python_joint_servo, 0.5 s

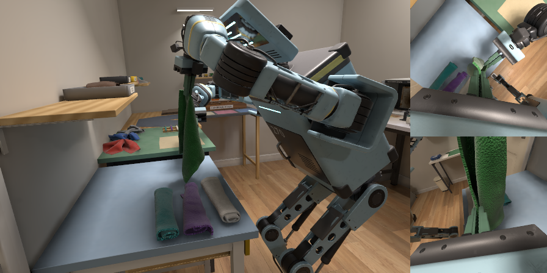R joints 137 65 -105 126 -42 30 -52, 442 -105 956, 10 89 -44, 99 -11 1, 4. L joints 143 9 -69 88 102 -96 -157, 465 -57 1105, 17 -28 -94, -88 -47 -1, 3. Torso joints 311. Base. Camera 571 801 1162, -18 -95 -25, -98 20 -5
right.servo_j([2.388, 1.136, -1.836, 2.205, -0.739, 0.524, -0.901])
right.gripper.move(0.004)
left.servo_j([2.502, 0.162, -1.204, 1.543, 1.782, -1.679, -2.739])
left.gripper.move(0.003)
torso.move(0.311)
base.move(0.000, 0.000, 0.000)

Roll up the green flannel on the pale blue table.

right.gripper.move(0.006)
left.servo_j([2.502, 0.162, -1.204, 1.543, 1.782, -1.679, -2.741])
left.gripper.move(0.000)
